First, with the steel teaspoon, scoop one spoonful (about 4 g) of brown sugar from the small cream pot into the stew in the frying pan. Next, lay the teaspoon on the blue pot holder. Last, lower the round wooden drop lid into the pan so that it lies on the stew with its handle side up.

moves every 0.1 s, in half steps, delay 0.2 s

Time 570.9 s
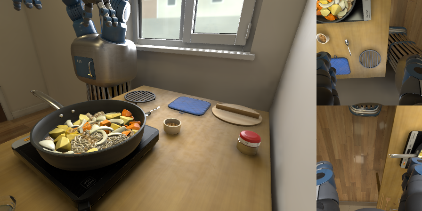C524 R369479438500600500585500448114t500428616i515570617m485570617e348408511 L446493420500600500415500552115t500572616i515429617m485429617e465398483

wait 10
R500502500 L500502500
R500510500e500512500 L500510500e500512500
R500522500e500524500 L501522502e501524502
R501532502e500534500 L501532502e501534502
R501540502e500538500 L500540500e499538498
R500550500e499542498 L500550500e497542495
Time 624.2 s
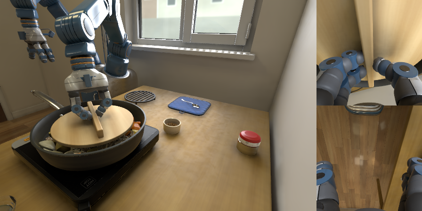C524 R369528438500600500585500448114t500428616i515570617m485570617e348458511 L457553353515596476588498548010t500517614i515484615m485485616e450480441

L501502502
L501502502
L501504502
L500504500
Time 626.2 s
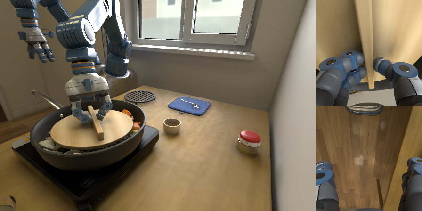C524 R369528438500600500585500448114t500428616i515570617m485570617e348458511 L457556353515596476588498548011t500517614i515483615m484484615e449481441

Lt500503500i500498500m500498500
Lt500506500i500494500m500494500
Lt500507501i500494501m500493501
hold
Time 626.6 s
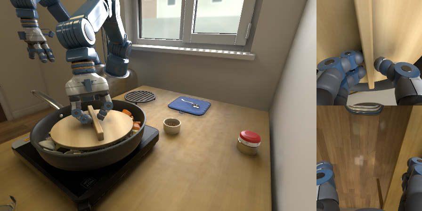C524 R369528438500600500585500448114t500428616i515570617m485570617e348458511 L457556354515596476588498548017t500521614i515481615m484482615e449481441

Lt500504501i500496502m500495502
Lt500504501i500496501m500495501
L499492503t500506501i500493501m500493501
L498484505
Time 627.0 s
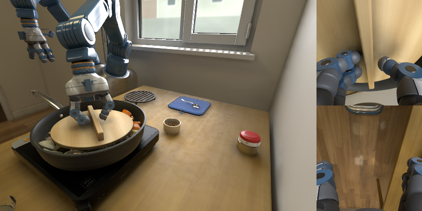C524 R369528438500600500585500448114t500428616i515570617m485570617e348458511 L457556354515596476588498548027t500526615i515476617m484476617e449481441

L497470508t500504500
L498458514t500502500
L503442525t500506500i501493500m500493500
L508430536t500512500i501488500m500488500
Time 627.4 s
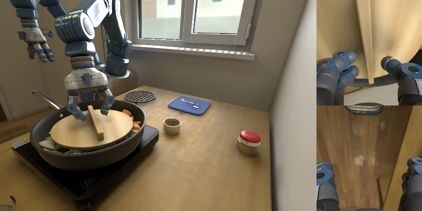C524 R369528438500600500585500448114t500428616i515570617m485570617e348458511 L457552355515596476588498548038t500531616i515471617m484471617e449479442

L515424549t500516500i500484500m500484500
L521426561t500518500i500482500m500482500
L525436575t500519500i500481500m500481500
L527446583500500500500t500519500i500480500m500482500
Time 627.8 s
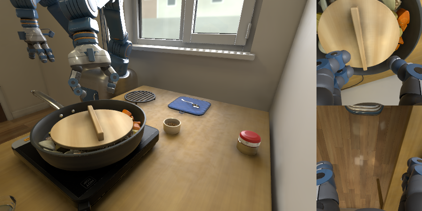C524 R369529438500600500585500448114t500428616i515570617m485570617e348458511 L459537363515596475588498548062t500543616i515459618m484459618e452468450

L524458582t500519499i500481499m500480499
L520470575t500513500i500485499m500484499
L514482556
L508488536t500504500
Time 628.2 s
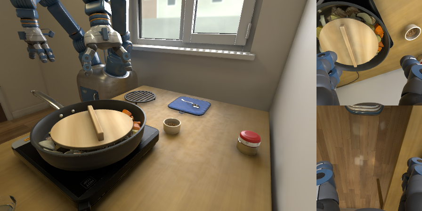C524 R369528438500600500585500448114t500428616i515570617m485570617e348458511 L464526381515596475588499548106t500565617i515437618m484437618e458455467

L504494518t500502499i500498500
hold
hold
hold
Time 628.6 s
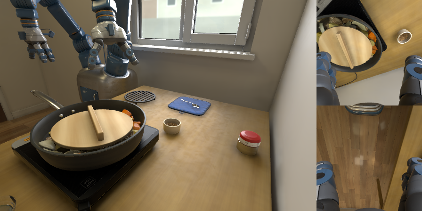C524 R369528438500600500585500448114t500428616i515570617m485570617e348458511 L466524388515596475588498548115t500571616i515429617m484429617e462451475

hold
hold
hold
hold
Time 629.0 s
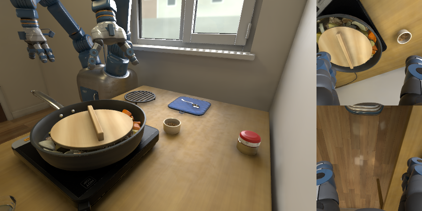C524 R369528438500600500585500448114t500428616i515570617m485570617e348458511 L466524387515596475588498548115t500571616i515429617m484429617e462451475

hold
hold
hold
hold
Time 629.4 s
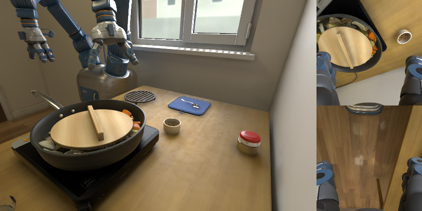C524 R369528438500600500585500448114t500428616i515570617m485570617e348458511 L466524387515596475588498548115t500571616i515429617m484429617e462451475

hold
hold
hold
hold
